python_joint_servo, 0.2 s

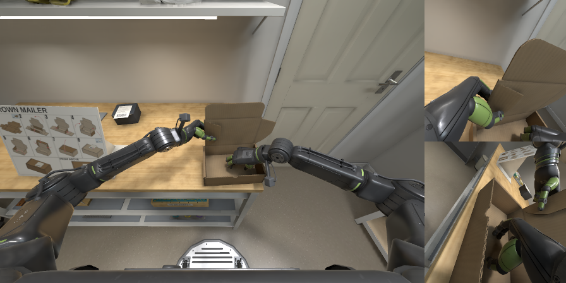R joints 51 52 -70 113 65 -48 -22, 436 -119 878, 23 -3 -97, 26 97 3, 50, tips 13 16 123, 23 81 125, 6 80 125, -10 40 65, -22 40 58. L joints 50 38 -63 109 35 -41 97, 521 -3 998, 8 -82 -56, -100 -9 0, 5, tips 15 -25 124, 23 -45 124, 5 -45 125, -10 -41 57, -22 -42 51. Torso joints 455. Base. Head 0 48. Camera 97 0 1423, 67 0 -74, 0 -100 0
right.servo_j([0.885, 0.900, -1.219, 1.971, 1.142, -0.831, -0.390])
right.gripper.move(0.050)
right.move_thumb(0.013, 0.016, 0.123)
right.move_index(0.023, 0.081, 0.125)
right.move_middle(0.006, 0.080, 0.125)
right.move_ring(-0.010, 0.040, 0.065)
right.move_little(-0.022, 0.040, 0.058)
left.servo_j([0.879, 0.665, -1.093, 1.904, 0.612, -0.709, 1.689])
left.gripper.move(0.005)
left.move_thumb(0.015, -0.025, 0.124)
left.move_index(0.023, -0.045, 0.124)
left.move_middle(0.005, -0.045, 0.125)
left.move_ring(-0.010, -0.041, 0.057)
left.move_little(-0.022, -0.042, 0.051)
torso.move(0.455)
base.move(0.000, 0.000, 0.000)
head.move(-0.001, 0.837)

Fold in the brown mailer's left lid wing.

right.servo_j([0.869, 0.889, -1.240, 1.939, 1.121, -0.835, -0.399])
right.gripper.move(0.051)
right.move_thumb(0.015, 0.015, 0.124)
right.move_index(0.024, 0.082, 0.126)
right.move_ring(-0.010, 0.040, 0.064)
right.move_little(-0.021, 0.040, 0.058)
left.servo_j([0.872, 0.713, -1.086, 1.928, 0.640, -0.693, 1.676])
left.gripper.move(0.007)
left.move_thumb(0.015, -0.022, 0.123)
left.move_index(0.024, -0.050, 0.125)
left.move_middle(0.005, -0.047, 0.125)
left.move_ring(-0.010, -0.040, 0.058)
left.move_little(-0.021, -0.041, 0.052)
